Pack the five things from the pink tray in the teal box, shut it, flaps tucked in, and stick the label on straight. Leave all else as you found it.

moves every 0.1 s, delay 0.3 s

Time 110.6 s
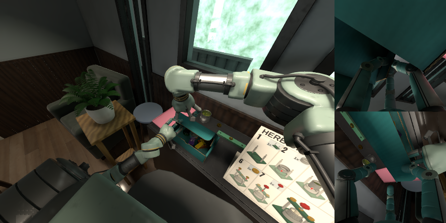C542 R523594351526592528405519525067t500456646i533519645m463522647e568533297 L517621363559509580461590518000t500506647i510496647m495497645e424636280 E527542

Ri512507502
hold
hold
Ri508505500
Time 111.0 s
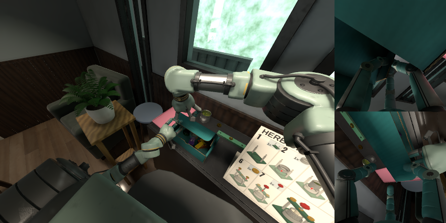C542 R523594351526592528405519525070t500456646i537521647m463522647e568533297 L517621363559509580461590518000t500506647i510496647m495497645e424636280 E527542

Ri506504500
R500500498500500500500
R500503498501500499500i504503500
R500509498505500496500i503502500e498508502
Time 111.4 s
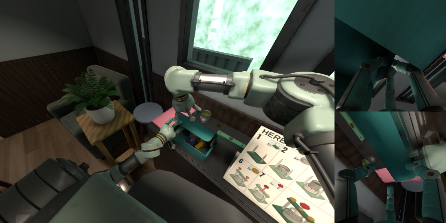C542 R523594350526592528405519525073t500456646i541523648m463522647e568533297 L517621363559509580461590518000t500506647i510496647m495497645e424636281 E527542

R501516499506500494500
R503520501504500496500i502502500
R506521504500500500500i501501500
R509520507497500503500
R511519509495500505500i501501500
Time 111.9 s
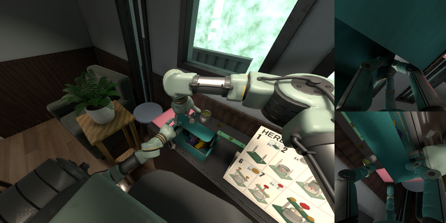C542 R523596350528591531405521525073t500456646i541523647m463522647e567534297 L517621363559509580461590518000t500506647i510496647m495497645e424636281 E527542

R512518511493500507500i502502500
R513518511490500509500t500504500i495497500m505497499
R513517511487500512500t500507499i490494499m510495498
R512515510487500512500t500509499i487493498m512494498
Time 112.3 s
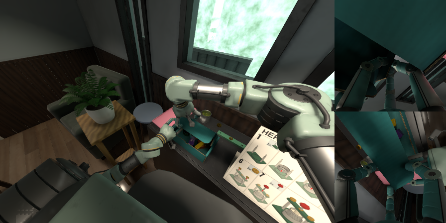C542 R525603352527592530405520525073t500456646i540523646m462521647e569540298 L517621363559509580461590518000t500506647i510496647m495497645e425636281 E527542

R509511506491500509500t500504499i491495499m507498499
R505507502t500501500i494497499m504501500
Rt500498501i496498500m501503501
R501503499499500501500t500497501i497498500m500504501
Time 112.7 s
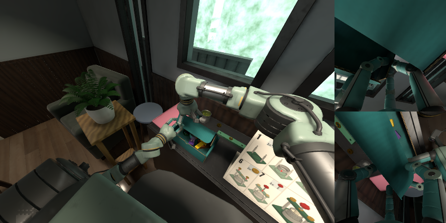C542 R528608356516597517403511523065t500461646i539522646m466517645e571547298 L517621363559509580461590518000t500506647i510496647m495497645e425636281 E527542

Ri498499500m499504501
Rt500497501i498499500m499505501
Ri499500500m499505501
R501502498 L501499498t500488492i483508489m513508490
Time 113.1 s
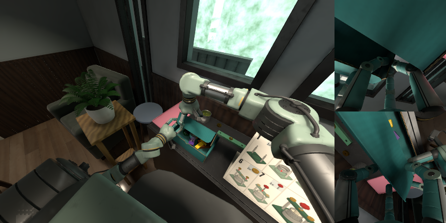C542 R529609357512598514403508522065t500461646i539522646m467515646e571549298 L517621363559509580461590518000t500506647i510496647m495497645e425636281 E527542

R501501498501500499500t500498500i499500500m500504500 L500498499t500498496i492503495m503502496
R500500497502500498500m500503500 L500497499t500507499i501498499m494497500
R500500497503500497500 L499497499t500508500i503497500m493496502
L497498497t500508500i502496500m494496502
R500500498 L495500495t500508501i501496501
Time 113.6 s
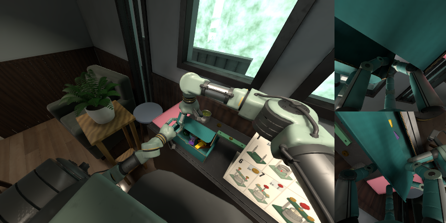C542 R529609357511598513403508522069t500458647i539522646m464518646e571549298 L517621363559509580461590518000t500506647i510496647m495497645e425636281 E527542

Rt500501500i498498501m502501500 L492501490t500507501i500495501
Rt500503499i496498500m504500499 L489503485t500507501e487498488
Rt500504499i493497500m506499499 L485505481
L482506479i499497500
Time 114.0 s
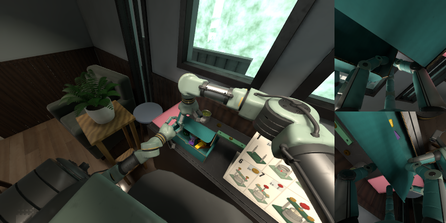C542 R529609357514598515403510522071t500457647i540523646m463519646e571548298 L516620363559509580461590519011t500512646i514495646m488493646e424636280 E527542

Rt500502500i494498500m504500500 L480505479t500499500i497502499m503501499
Rt500501500i496499500m503500500 L479503480t500493498i493505496m507504497
Rt500500501i497499500m502501500 L478500483500498500500t500489496i489508494m511506494
Rt500499500i498499500m501501500 L476498489500496500500t500499501i502500501m498499501
